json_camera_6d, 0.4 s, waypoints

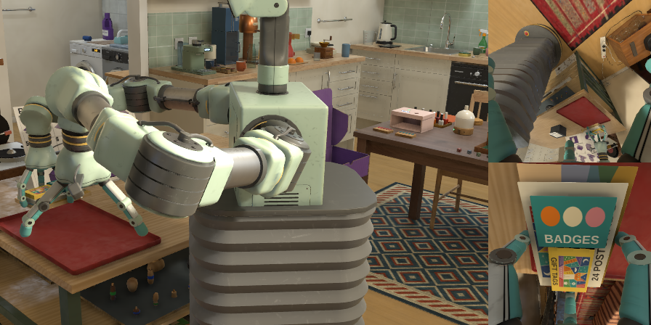R -559 94 1679, -3 95 30, 40 29 -87, 125, tips 0 -69 149, 64 44 146, -55 33 146. L -271 100 1051, -5 87 49, -81 25 -52, 142, tips 0 109 127, 95 -55 129, -95 -55 129. Base. Camera 1587, 3 -95 -30
{"right": {"position": [-0.559, 0.094, 1.679], "rotation": [0.918, -0.095, 0.386, 0.396, 0.289, -0.871], "gripper": 0.125, "thumb": [0.000, -0.069, 0.149], "index": [0.064, 0.044, 0.146], "middle": [-0.055, 0.033, 0.146]}, "left": {"position": [-0.271, 0.100, 1.051], "rotation": [0.578, 0.426, -0.696, -0.815, 0.251, -0.522], "gripper": 0.142, "thumb": [0.000, 0.109, 0.127], "index": [0.095, -0.055, 0.129], "middle": [-0.095, -0.055, 0.129]}, "base": [0.000, 0.000, 0.000]}

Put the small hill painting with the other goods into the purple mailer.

{"right": {"position": [-0.438, 0.080, 1.568], "rotation": [0.744, -0.184, 0.643, 0.668, 0.238, -0.705], "gripper": 0.109, "thumb": [0.000, -0.046, 0.151], "index": [0.048, 0.025, 0.150], "middle": [-0.050, 0.029, 0.147]}, "left": {"position": [-0.270, 0.100, 1.050], "rotation": [0.578, 0.428, -0.695, -0.815, 0.251, -0.522], "gripper": 0.142, "thumb": [0.000, 0.109, 0.127], "index": [0.095, -0.055, 0.129], "middle": [-0.095, -0.055, 0.128]}, "base": [0.000, 0.000, 0.000]}
